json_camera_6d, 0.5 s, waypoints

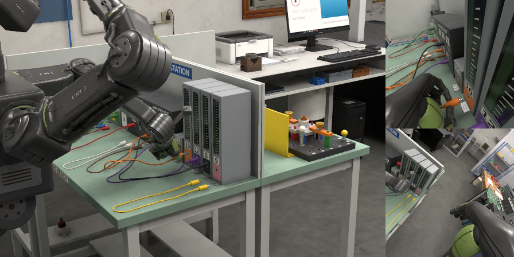R -131 -140 1302, 2 95 31, 85 -19 50, 96, tips 15 -12 123, 21 106 124, 4 106 125, -13 107 122, -28 104 102. L -51 99 1862, 44 73 53, 52 27 -81, 2, tips 15 -34 106, 19 -57 108, 7 -45 62, -10 -43 55, -22 -42 51. Base. Camera 710, -3 -95 -31
{"right": {"position": [-0.131, -0.140, 1.302], "rotation": [-0.531, -0.252, 0.809, 0.847, -0.186, 0.499], "gripper": 0.096, "thumb": [0.015, -0.012, 0.123], "index": [0.021, 0.106, 0.124], "middle": [0.004, 0.106, 0.125], "ring": [-0.013, 0.107, 0.122], "little": [-0.028, 0.104, 0.102]}, "left": {"position": [-0.051, 0.099, 1.862], "rotation": [0.733, -0.629, 0.261, 0.522, 0.273, -0.808], "gripper": 0.002, "thumb": [0.015, -0.034, 0.106], "index": [0.019, -0.057, 0.108], "middle": [0.007, -0.045, 0.062], "ring": [-0.010, -0.043, 0.055], "little": [-0.022, -0.042, 0.051]}, "base": [0.000, 0.000, 0.000]}

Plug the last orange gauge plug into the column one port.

{"right": {"position": [-0.131, -0.140, 1.302], "rotation": [-0.531, -0.251, 0.809, 0.847, -0.186, 0.499], "gripper": 0.096, "thumb": [0.015, -0.012, 0.123], "index": [0.021, 0.106, 0.124], "middle": [0.004, 0.106, 0.125], "ring": [-0.013, 0.107, 0.122], "little": [-0.028, 0.104, 0.102]}, "left": {"position": [-0.071, 0.091, 1.858], "rotation": [0.733, -0.628, 0.261, 0.522, 0.273, -0.808], "gripper": 0.000, "thumb": [0.016, -0.040, 0.104], "index": [0.020, -0.050, 0.104], "middle": [0.007, -0.045, 0.062], "ring": [-0.011, -0.042, 0.056], "little": [-0.022, -0.042, 0.051]}, "base": [0.000, 0.000, 0.000]}
